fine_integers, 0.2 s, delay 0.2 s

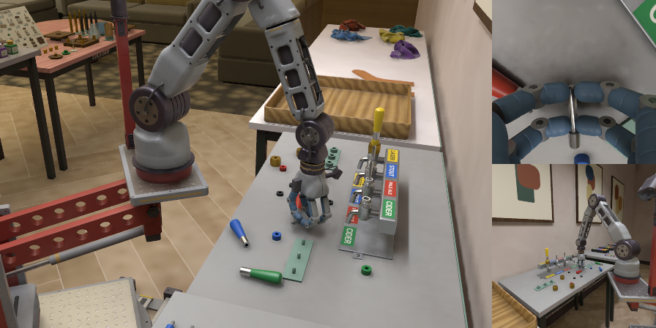R 622 -309 12, 0 -1 -100, 19 -98 1, 3, tips 18 -11 129, 18 8 130, -18 9 130, -18 -10 130. Base. Camera 130 -1254 700, 29 85 -45, 95 -31 2
62204,-30925,1241,31213,3045,32,312,1843,-1084,12945,1842,828,12969,-1842,883,12964,-1842,-1047,12953,0,0,0

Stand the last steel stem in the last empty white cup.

62547,-31265,3973,30906,2880,632,58,1843,-947,12918,1842,578,12850,-1842,548,12829,-1842,-724,12806,1,1,0
